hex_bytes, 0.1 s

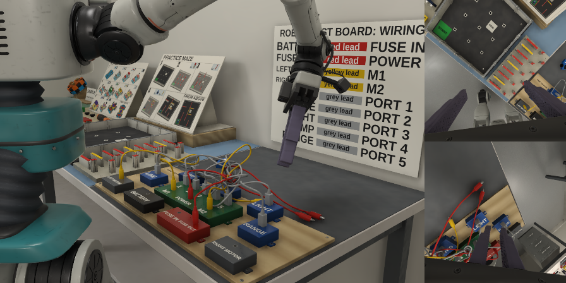R 147 231 754, -28 84 -46, 0 -48 -88, 21. L -353 33 1164, 0 100 0, 100 0 -4, 128. Base. Camera 364, 0 25 97, 100 0 0

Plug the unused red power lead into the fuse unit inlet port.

8367F87FD8748D1892D52800800800800800800000800800800
